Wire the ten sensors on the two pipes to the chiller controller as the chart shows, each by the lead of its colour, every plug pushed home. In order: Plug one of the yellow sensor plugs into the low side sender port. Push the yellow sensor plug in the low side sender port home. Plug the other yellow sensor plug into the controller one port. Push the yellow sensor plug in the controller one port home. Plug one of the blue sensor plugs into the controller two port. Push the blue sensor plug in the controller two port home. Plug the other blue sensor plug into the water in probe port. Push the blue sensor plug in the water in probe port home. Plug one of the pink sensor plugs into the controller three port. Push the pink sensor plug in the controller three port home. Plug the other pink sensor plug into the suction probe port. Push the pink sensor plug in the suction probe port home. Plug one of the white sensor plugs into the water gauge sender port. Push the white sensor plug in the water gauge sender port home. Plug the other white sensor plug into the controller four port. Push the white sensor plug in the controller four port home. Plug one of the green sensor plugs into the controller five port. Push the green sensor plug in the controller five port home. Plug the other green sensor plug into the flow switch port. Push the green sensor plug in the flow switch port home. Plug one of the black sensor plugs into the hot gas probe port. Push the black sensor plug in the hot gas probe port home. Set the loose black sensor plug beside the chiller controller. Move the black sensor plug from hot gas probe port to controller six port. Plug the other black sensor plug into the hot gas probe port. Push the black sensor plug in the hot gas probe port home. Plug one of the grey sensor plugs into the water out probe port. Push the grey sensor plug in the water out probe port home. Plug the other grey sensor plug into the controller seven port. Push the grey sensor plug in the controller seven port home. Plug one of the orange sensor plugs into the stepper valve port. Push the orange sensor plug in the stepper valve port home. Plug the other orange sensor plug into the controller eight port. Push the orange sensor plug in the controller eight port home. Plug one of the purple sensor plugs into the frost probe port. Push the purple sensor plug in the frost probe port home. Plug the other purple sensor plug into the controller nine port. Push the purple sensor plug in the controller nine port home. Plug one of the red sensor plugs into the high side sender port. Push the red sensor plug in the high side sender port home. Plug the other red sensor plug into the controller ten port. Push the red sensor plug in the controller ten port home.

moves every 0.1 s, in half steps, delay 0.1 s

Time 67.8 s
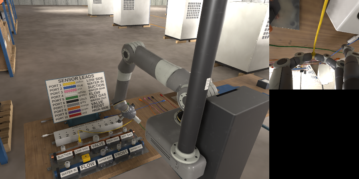C527 R506715546540578548435487575006t500482658i530596676m500511660r470604673e500570481

Ri500498500
hold
hold
hold
R495490497498500500500
R489476494498500502500
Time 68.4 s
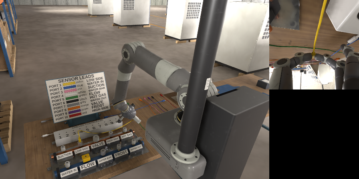C527 R506715546540578548435487575006t500482658i530594676m500511660r470605672e500570481

R478454492497502505500
R467436487491504508500
R459420483488506512500t500509495m500487493
R454410481486508515500t500511494m500484491r500503498
R452408480484508515500t500512492m500482489e557424500
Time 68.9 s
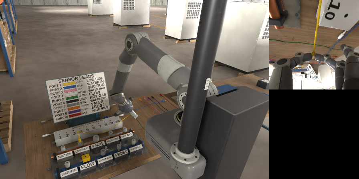C527 R497698542535584542439487578006t500482658i530594676m500511660r470605672e507551480

R450408480484508515500t500514491m500480487e559432500
R450408480485508517500t500515490m500477485
R448408478485508519500t500517489m500475483
R445412477485510517500
R441414478485510517500t500518488m500474482
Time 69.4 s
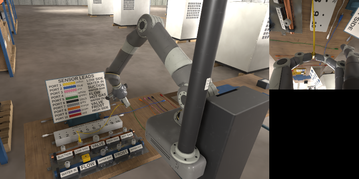C527 R483673536523593528446488584006t500482658i530594676m500511660r470605672e521534477

R437418474485508519500
R434422471485508519500
R430428467487510520500
R425438464487508520500e515488495
R419448463487508518500e510496500
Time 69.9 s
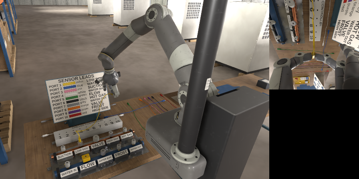C527 R466654528509598516454490588006t500482658i530594676m500511660r470605672e526527474

R416458460487508520500
R411464456487508520500
R409468457489510520500
R409474455489510520500t500517489m500476484
R411476454490508522500t500518488m500474482
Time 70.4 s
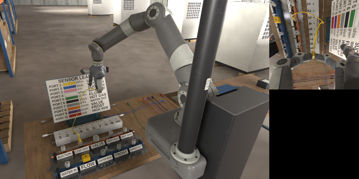C527 R442642517492600505463492593006t500482658i530594676m500511660r470605672e525527473

R411478454492508522500
R411480454492508522500e485514505
R407484455492508524500e485516505
R409488455492510524500e480516501
R409488453494510521500e475516498
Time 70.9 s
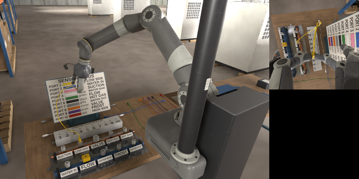C527 R416636504473596498473494596006t500482658i530594676m500512661r470605672e520530473

R409492453494508523500
R409502455494508523500
R416516460494510523500
R432538469496510523500
R452560480496510525500
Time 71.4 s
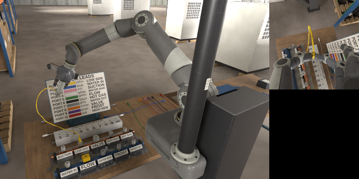C527 R390636491454588495482496598006t500482658i530594676m500512661r470605672e511536472

R475582496496510525500
R495598507496510525500
R506606513496510525500
R511608516496510525500
R511610514498510525500
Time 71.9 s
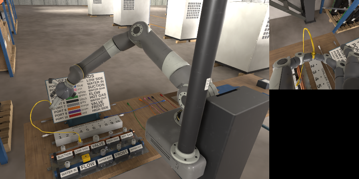C527 R383658490436576497492498600006t500483658i530594676m500512661r470605672e508549480

R508612513498510523500
R504606511497508521500
R502598510499508518500e505604528
R501580508500506512500
R501562504501504508500
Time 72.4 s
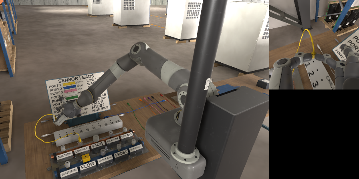C527 R384689493421562501501500600006t500483658i530594676m500512661r470605672e510580491

R501540504
R503522504
Rt500515490i500499501m500478487r500502499
R502502500t500512492i500496502m500483490r500500499
Rt500509494m500487493
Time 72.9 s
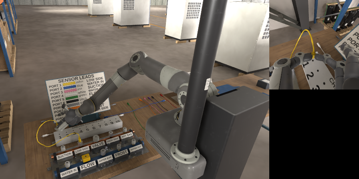C527 R383697494420560503503499600006t500483658i530594676m500512661r470606672e510586491

Ri500499501
R500500500i500502499r500495503
Rr500493504
hold
Ri500501499r500497501
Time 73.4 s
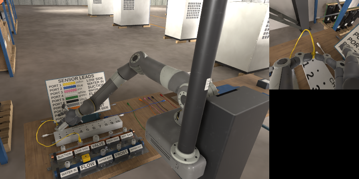C527 R383697494420560503503499600006t500483658i530593677m500512661r470600674e510586491

hold
R500500500i500501500r500499500
R500506500500500502500r500497501
R502512500499500504500
R502522500499500508500
R502528502500500510500
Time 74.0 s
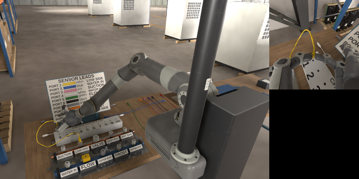C527 R383698494419559503503500600006t500483658i530594676m500512661r470596676e511589492

R504532497499500508500t500510494m500485492
R502528500499500506500t500512493m500483490
R502522500t500509495i500499500m500487493r500498501
R502518502t500509494r500499501
R500514500r500499500
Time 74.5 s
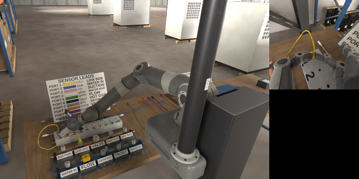C527 R384706494416554502503500600006t500483658i530594676m500512661r470595676e515602493

R500514498i500501500
R502516498t500510494m500483490
R502516498t500512493m500481488r500501500
R502514498t500513492m500478486
R502512498t500515491m500475484
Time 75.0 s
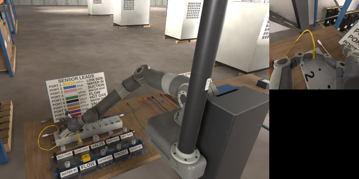C527 R384708494415553502503500600006t500483657i530594676m500512662r470595676e516606493

Rt500516490m500473481
R502508498t500517489m500472480
hold
hold
hold
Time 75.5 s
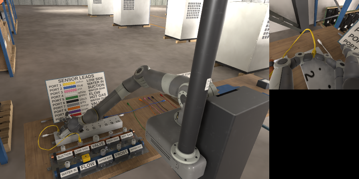C527 R384709494415553502503500600006t500483657i530594676m500512662r470595676e516606493

hold
hold
Rt500516490m500473480
Rt500508496m500486492
Rt500499500m500499500
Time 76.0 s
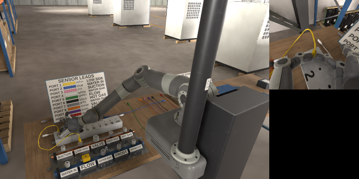C527 R384709494415553502503500600005t500484657i530594676m500512662r470595676e516606493

Rt500498500m500502500
Rt500497500m500503500
Rt500496500m500505500
Rt500494500i500510495m500508499r500507497
Rt500497500i500519490m500506499r500514492
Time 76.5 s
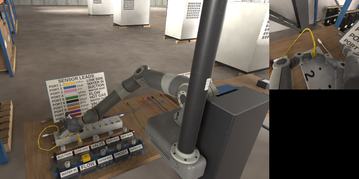C527 R384710494416554502503500600012t500481657i530595676m500516662r470595676e516606493

Ri500523486m500503499r500527482
Rm500500499r500525482
Ri500510492r500517487
R498498500i500508493r500506495
R496498501
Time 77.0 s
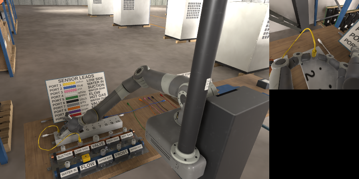C527 R384710494416553502503500600018t500478657i530619661m500520660r470624657e516607493

R494496499
R491492497i500502498
R491492497
R494494499
R496496501
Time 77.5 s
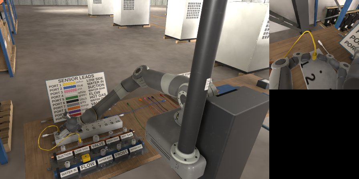C527 R382708493416553502503500600018t500478657i530624657m500519660r470625657e514606492

hold
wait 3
Rt500505501m500495500
hold
Rm500495500
Rt500504500m500498500
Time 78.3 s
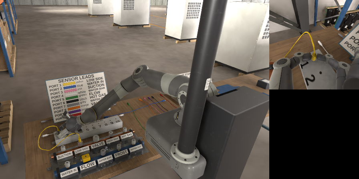C527 R382708494415553502503500600011t500482658i530624657m500516661r470625657e514606492

Rt500502497i500499502m500493496r500498502
Rt500508494i500495504m500484490r500493506
Rt500514490i500493506m500475483
Rt500515491i500492506m500476484r500492506
Ri500492506m500475485r500492506
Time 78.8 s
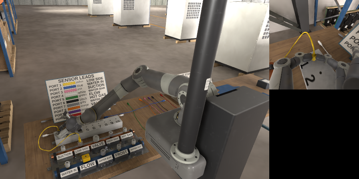C527 R382708494415553502503500600007t500483657i530620661m500513659r470619662e514606492

R502502500t500515492i500492506r500492506
R502506500i500492505r500492505
R502512500i500492505r500492505
R502518500i500492505r500492505
R502522498i500492505r500492505
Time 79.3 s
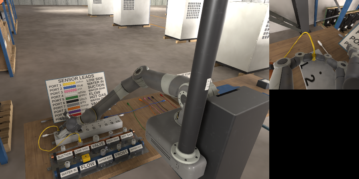C527 R381708494415553502503500600006t500484657i530608669m500513659r470607670e514607492

R504524497i500492504r500492505
Ri500491504r500494503
hold
hold
R502508500i500498502r500498501
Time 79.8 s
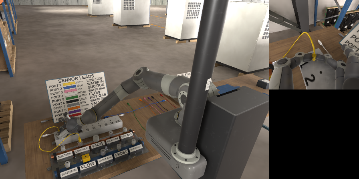C527 R382710494415553502503500600006t500484656i530596675m500513659r470598675e514608492

R502502500
R502500498
R500498498
R500496500
hold
hold
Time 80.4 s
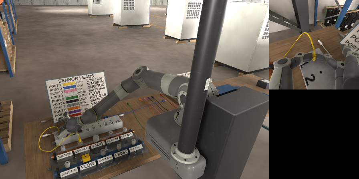C527 R382709494416554502503500600006t500484657i530595677m500513660r470596676e514607492

hold
hold
R500494500
hold
hold
hold
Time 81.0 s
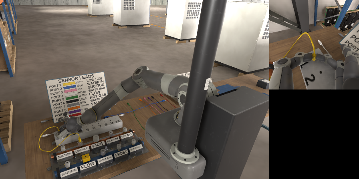C527 R382709494415553502503500600006t500484657i530595677m500513660r470596676e515607492

Rt500508496m500486493
Rt500500499m500499500
Rt500498500m500501500
Rt500497499m500502499
Rt500497500m500503499
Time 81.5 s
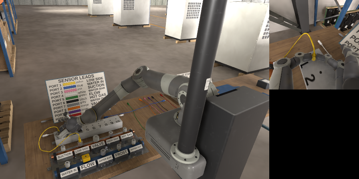C527 R382709494415553502503500600010t500482658i530595677m500515661r470596676e515607492

Rt500492501i500509496m500508499r500508496
Rt500493501i500517491m500509500r500517490
Rt500495500i500521487m500506500r500517490
Rt500498500i500517488m500502500r500516489
Ri500513490r500514490
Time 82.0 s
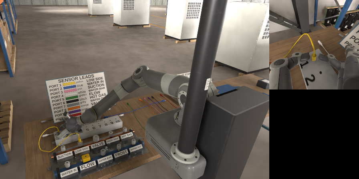C527 R382709494415553502503500600026t500475658i530610669m500524660r470609669e514606492

R504498499i500509492r500510492
R508494501r500507494
R514480500i500502498
R520462499i500503497
R524442500i500503497
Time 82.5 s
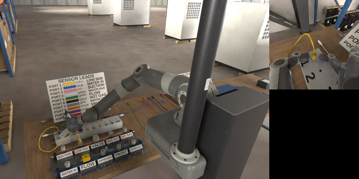C527 R383707493415553502503500600027t500474658i530620661m500524660r470624658e515604493

R524422500500498498500i500503497e510406512
R520404501501496494500i500503497e507388503
R516396499500496490500i500506495e503378491
R517394503500496486500e508380485
R522396510501494480500i500505496
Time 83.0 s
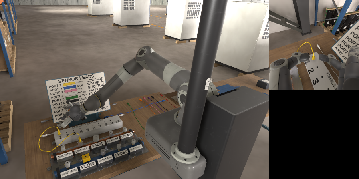C527 R390684494417556501501500600027t500474658i530619662m500524660r470624657e518576495

R536408520502492477500i500503497
R554422531502492477500
R570442539502492477500
R581462547502492477500
R588482552502492477500
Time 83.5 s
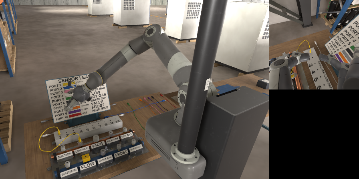C527 R402661500430571499496498600026t500474658i530624657m500524660r470624657e528550491

R590496554502492477500
R593504555502492475500
R591506556502492477500e544492507
R591510556504494477500e539494505
R593514555504494477500e531492503
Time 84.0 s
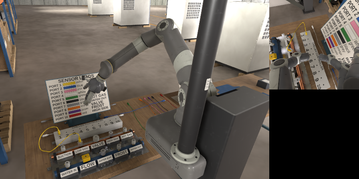C527 R431660516448585497488496599026t500474658i530625657m500524660r470624657e544545493

R592514553504494477500e524492500
R592514553504494477500
R593516555506494477500
R591516556506494477500
R590516554506494477500
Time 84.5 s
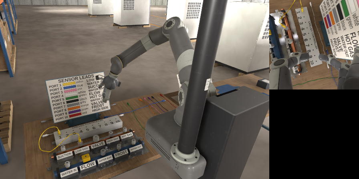C527 R454664530465594499482495598026t500474658i530625657m500524660r470624657e550543493

R591516556506494477500
R593516555506494479500e511500502
R592516553506494479500e511502502
R592516553508496476500e502502502
R590516552508496476500
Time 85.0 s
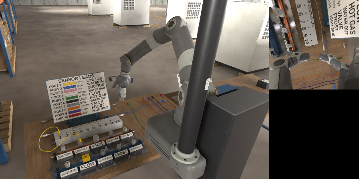C527 R483669546486599503475493596026t500474658i530625657m500524660r470624657e553542493

R590516554508494478500
R590516554508494478500
R590516554508496478500
R590516552508496478500
R590516552511494480500e503512508
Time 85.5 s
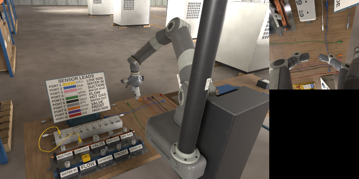C527 R507673560504599510469492595026t500474658i530625657m500524660r470624657e553544494

R590518552511494480500e503514508
R592518551510496478500e497518509
R588516552511496480500
R588518552511496480500
R590520552511496480500
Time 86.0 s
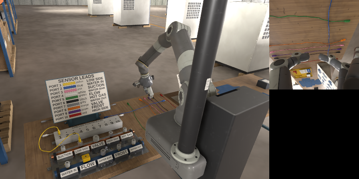C527 R535679576524595520462490592026t500474658i530625657m500524660r470624657e554550497

R590522552511494480500
R590524550513494480500
R588526550513496480500e500538514
R585532548513496482500
R579538545511496484500
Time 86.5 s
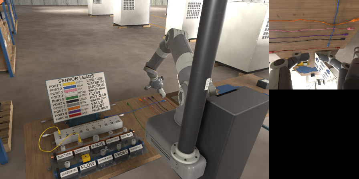C527 R558684589539587529457489590026t500474658i530625657m500524660r470624657e554557500

R565538538510496486500
R547532526507496491500
R529522515505498495500
R516512509
hold
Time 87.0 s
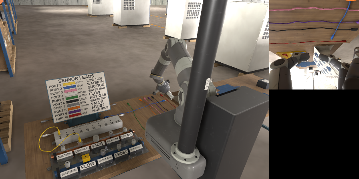C527 R575693599547581536453488588026t500474658i530625657m500524660r470624657e555570503

hold
hold
hold
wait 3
R500502500
hold
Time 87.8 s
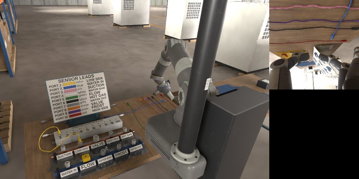C527 R575694599547580537453487587026t500474658i530625657m500524660r470624657e555570503

hold
hold
R500500498 B504500500
B516500500
B531500500
R497504507 B544500499
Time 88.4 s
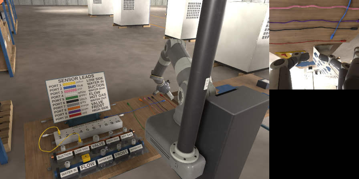C527 R574693601547580537453487587026t500474658i530625657m500524660r470624657e553570506

B550500499
B549500500
B541500500
B529500500
B513500500
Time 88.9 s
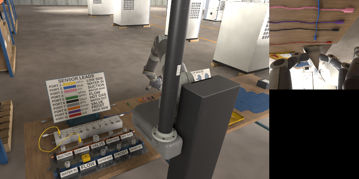C527 R560694625547580536453488588026t500474658i530625657m500524660r470624657e539570530

hold
hold
hold
hold
hold
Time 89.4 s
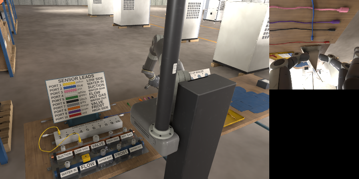C527 R560694626547580537453487587026t500474658i530625657m500524660r470624657e539570530

hold
hold
hold
R505508503
R509518505
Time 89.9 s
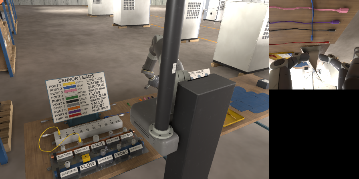C527 R560694626547580537453487587026t500474658i530625657m500524660r470624657e539570530

R515534508502502498500
R522546512
R527558516502504498500
R532564519
R529568517502502498500
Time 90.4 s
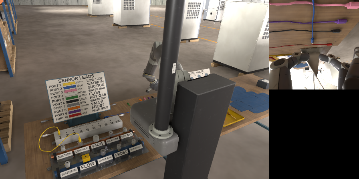C527 R565704629549579536455488589026t500474658i530625657m500524660r470624657e540582532

R525566516504502497500
R516558511
R512548508502500500500
R505536505
R502528502
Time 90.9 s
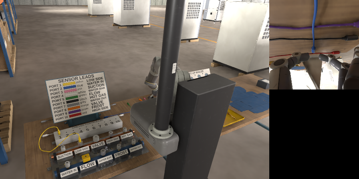C527 R571721633551578535457487589026t500474658i530625657m500524660r470624657e542605531

R500516502
R500508500
hold
hold
Rt500500501
hold
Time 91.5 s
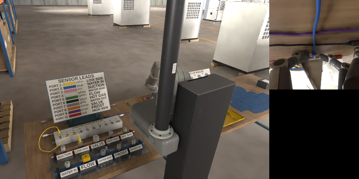C527 R571725633551578536457487589026t500475657i530625657m500524660r470624657e542610530

hold
Rt500504501m500495500
hold
Rm500495500
Rt500503501m500495500
Rm500495500
Rt500503500m500495500
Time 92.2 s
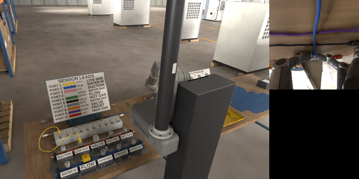C527 R571725633551578536457487589015t500479658i530625657m500517660r470624657e542610530

Rt500503500m500495500
Rt500504500m500495500
R498504500m500495500
Rt500499500m500499499
Rt500504497i500497503m500490494r500497503
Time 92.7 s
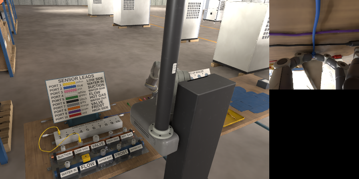C527 R571725633551578536457487589007t500482658i530625657m500512661r470624657e542610530

Rt500511493i500493506m500481487r500493506
Rt500515491m500475483
Ri500492506r500492506
Rt500517491i500492506m500474483r500492506
Ri500492506m500474482r500492506
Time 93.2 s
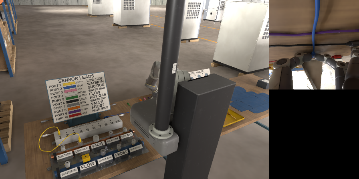C527 R571725633551578536457487589006t500482657i530617663m500511660r470615665e542610530

Rt500517490i500492506r500492505
R500502498i500492505r500492505
R502498498i500492505r500492505
R501492496i500492505r500492505
R501486496i500492505r500493504
